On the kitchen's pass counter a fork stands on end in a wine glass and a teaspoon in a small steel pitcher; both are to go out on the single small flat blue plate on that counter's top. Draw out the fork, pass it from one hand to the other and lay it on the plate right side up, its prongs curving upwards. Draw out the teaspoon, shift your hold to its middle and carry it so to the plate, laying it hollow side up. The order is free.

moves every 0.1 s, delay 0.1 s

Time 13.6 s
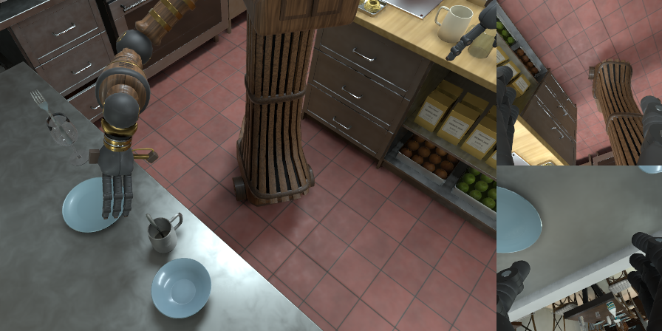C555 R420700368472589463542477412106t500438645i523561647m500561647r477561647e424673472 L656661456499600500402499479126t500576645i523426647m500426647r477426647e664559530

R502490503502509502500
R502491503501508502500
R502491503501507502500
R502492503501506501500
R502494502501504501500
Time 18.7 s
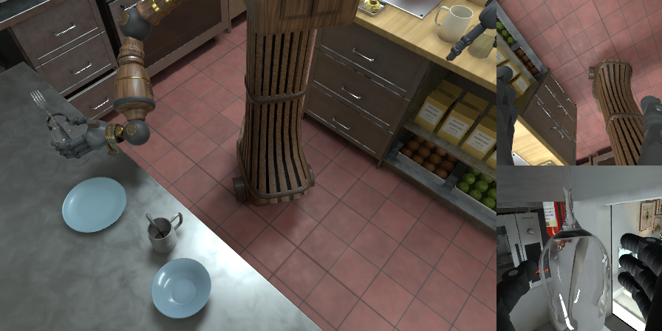C555 R365727436402518509490500400086t500446645i523549647m500549647r477549647e417679508 L656661456499600500402499479126t500576645i523426647m500426647r477426647e664559530

Rt500504500i500495500m500495500r500495500
Rt500504500i500495500m500495500r500495500
Rt500505500i500495500m500495500r500495500
R500499501t500505500i500495500m500495500r500495500
Ri500495500m500495500r500495500
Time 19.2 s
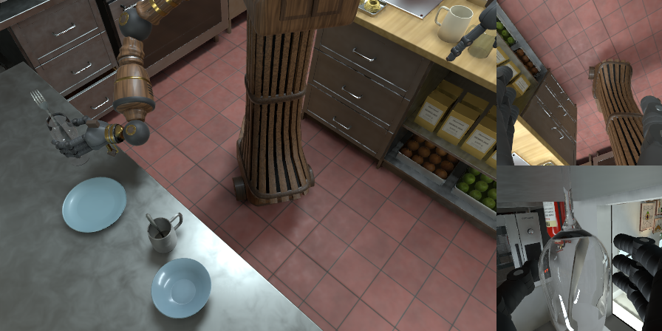C555 R364727436402518510490500400074t500451645i523542647m500542647r477542647e417679508 L656661456499600500402499479126t500576645i523426647m500426647r477426647e664559529

Rt500504500i500495500m500495500r500495500
Rt500505500i500495500m500495500r500495500
Rt500501500i500495500m500499500r500495500
Ri500495500r500495500
Ri500495500r500500499
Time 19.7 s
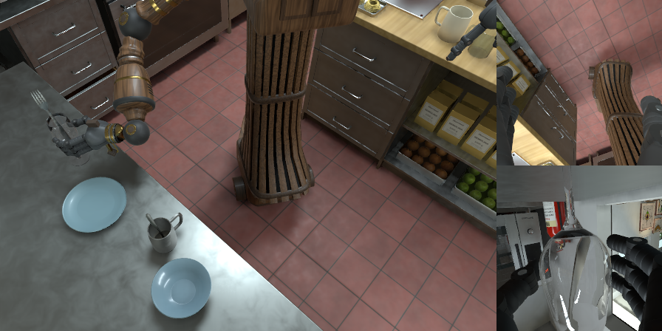C555 R365727436402518509490500400066t500454645i523536647m500538647r477537647e417679508 L656661456499600500402499479126t500576645i523426647m500426647r477426647e665559530

Ri500495500r500501500 Li500495498r500495498
Ri500495500 Li500487494r500487494
Ri500499500r500499500 Li500481490r500481490
Rt500505500i500499500m500498500r500498500 Li500484491r500484491
Li500487491r500487491
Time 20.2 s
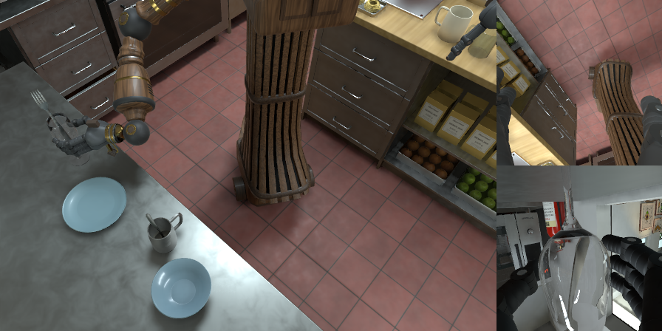C555 R365727436402518509491500400067t500454645i523531647m500538647r477537647e417679508 L656661456499600500402499479126t500576645i523415642m500426647r477415642e665559530

Ri500498499r500498500 Li500488491r500488491
hold
Li500494495r500494495
Rt500506500i500497500m500497500r500497500
Rt500511499i500494499m500494499r500494499
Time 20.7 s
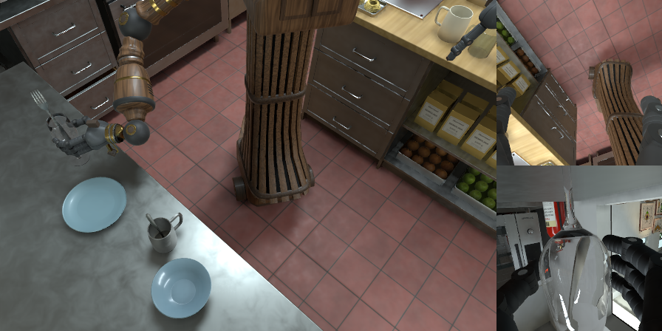C555 R365727436402518509491500400066t500454645i523532647m500538647r477537647e417679508 L656661456499600500402499479126t500576645i523398630m500426647r477398630e665559530

Rt500515499i500492499m500492499r500492499 Li500498498r500498498
hold
R500500502t500515499i500492499m500492499r500492499
R499500501
R499500500
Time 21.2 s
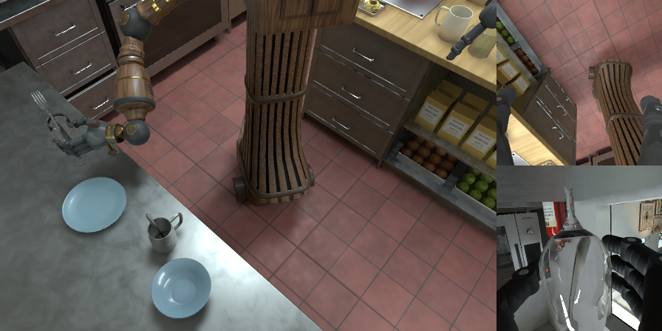C555 R365727436402518509491500400064t500456645i523531647m500537647r477536647e417679508 L656661456499600499402499479126t500576645i523399631m500426647r477399631e664559530

Lt500496500i500498498m500504500r500498498
R500498500 L500500501500499501500t500488500m500512500
R500495501 L501499502499499502500m500512500
R500490501 L501499503498498503500t500490500m500511500
R501484499 L502499504498497505500t500492499m500511499
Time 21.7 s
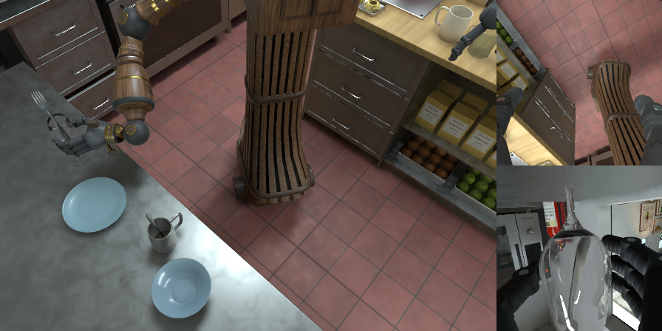C555 R365727436402518509490500400064t500456645i523531647m500537647r477536647e416678508 L656661456498600499402498478113t500567646i523400631m500436647r477400631e665560530

R502478495500499500500 L503499504497496507500t500493500m500511500
R503474491500497500500 L504500503497495509500t500494500m500511500
R504472484500493500500 L503500503497494509500t500494499m500512500
R505473477500491500500 L502500502497494509500t500493499m500512500
R506475469500488500500 L500501501497494509500t500492500m500512500
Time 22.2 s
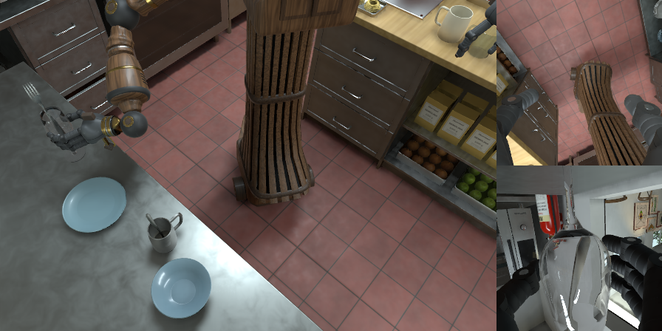C555 R365715432402518504496500400064t500456645i523531647m500537647r477536647e409667505 L657660457485599493406483471088t500557645i523400631m500451647r477400631e678574541

R508478463500486500500 L500501501497494509500t500491500m500512500
R511481461500485500500 L500501501498494509500t500491500m500512500
R514481461500484500500 L499501501499493509500t500491500m500512500
R516482461500484501500 L499500500499493509500t500491500m500505500
R518483460500484500500 L499501499499493509500t500491500m500505500
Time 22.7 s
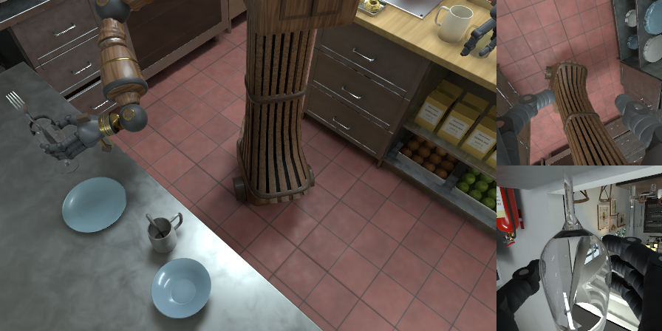C555 R370704412404518479521500402064t500456645i523531647m500537647r477536647e406660501 L656661457469594486414466461060t500546645i523400631m500469647r477400631e688597549

R521484460500484500500 L498502496499493509500t500489500m500504500e511567502
R522484462500484500500 L497502494500493509500t500488500e506560497
R521488469500486500500 L497502494501494508500t500488500e502539496
R518490475499488500500 L495502496501495506500t500497499i500498498m500507498r500498498e499505500
R516492478499489500500 L494501496500495505500t500498500m500501500e500486503
